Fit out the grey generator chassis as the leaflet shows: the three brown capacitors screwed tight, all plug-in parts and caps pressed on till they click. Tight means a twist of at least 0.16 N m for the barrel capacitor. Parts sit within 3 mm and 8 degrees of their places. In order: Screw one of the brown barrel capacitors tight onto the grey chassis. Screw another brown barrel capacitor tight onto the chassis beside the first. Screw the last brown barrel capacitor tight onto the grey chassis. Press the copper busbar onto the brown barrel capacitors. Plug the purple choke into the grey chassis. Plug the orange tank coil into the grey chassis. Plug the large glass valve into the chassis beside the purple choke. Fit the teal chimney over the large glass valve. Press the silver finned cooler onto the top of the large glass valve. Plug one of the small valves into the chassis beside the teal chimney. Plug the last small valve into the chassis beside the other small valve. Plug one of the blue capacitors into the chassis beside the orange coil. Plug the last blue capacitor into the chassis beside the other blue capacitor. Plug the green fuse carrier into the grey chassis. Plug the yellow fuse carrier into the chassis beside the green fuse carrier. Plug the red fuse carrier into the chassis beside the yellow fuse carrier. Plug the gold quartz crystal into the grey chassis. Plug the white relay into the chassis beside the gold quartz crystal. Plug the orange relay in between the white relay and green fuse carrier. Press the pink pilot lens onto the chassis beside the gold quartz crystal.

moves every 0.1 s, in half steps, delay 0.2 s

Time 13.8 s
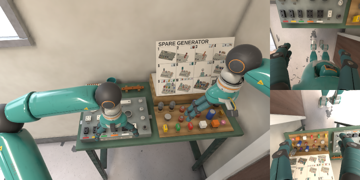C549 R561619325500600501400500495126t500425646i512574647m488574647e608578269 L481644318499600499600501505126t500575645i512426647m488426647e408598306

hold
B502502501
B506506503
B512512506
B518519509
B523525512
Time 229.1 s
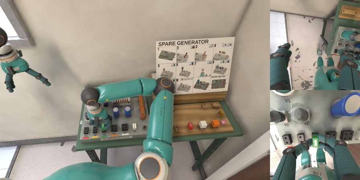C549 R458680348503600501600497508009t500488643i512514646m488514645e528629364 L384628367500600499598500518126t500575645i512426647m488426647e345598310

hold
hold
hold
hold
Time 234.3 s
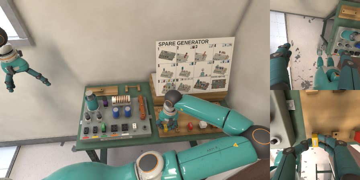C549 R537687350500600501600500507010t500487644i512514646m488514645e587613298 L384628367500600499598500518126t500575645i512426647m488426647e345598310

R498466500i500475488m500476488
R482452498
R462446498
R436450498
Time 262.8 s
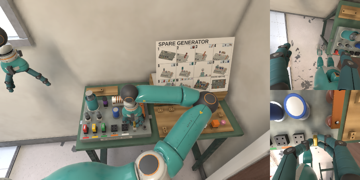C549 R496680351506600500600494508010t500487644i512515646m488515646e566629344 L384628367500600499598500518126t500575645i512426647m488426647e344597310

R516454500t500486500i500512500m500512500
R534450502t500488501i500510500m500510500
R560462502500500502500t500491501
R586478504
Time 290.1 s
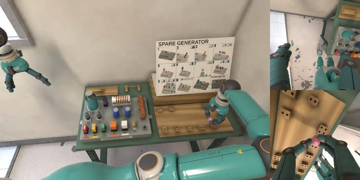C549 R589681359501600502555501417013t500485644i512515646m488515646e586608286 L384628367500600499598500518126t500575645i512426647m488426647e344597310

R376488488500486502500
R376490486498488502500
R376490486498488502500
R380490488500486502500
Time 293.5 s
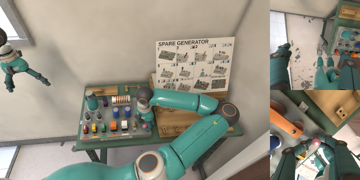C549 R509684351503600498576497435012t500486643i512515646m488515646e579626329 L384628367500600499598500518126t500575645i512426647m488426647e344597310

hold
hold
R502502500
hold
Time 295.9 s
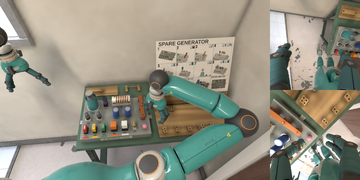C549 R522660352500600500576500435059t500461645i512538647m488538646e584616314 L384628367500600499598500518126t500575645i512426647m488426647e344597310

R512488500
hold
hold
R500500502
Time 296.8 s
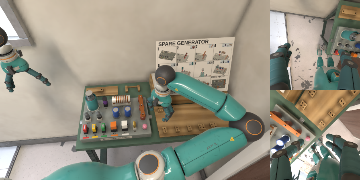C549 R525657352500600500576500435059t500461645i512538647m488538646e585615311 L384628367500600499598500518126t500575645i512426647m488426647e344597310

hold
hold
hold
hold
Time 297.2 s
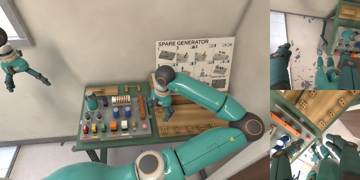C549 R525657352500600500576500435059t500461645i512538647m488538646e585615311 L384628367500600499598500518126t500575645i512426647m488426647e344597310

done
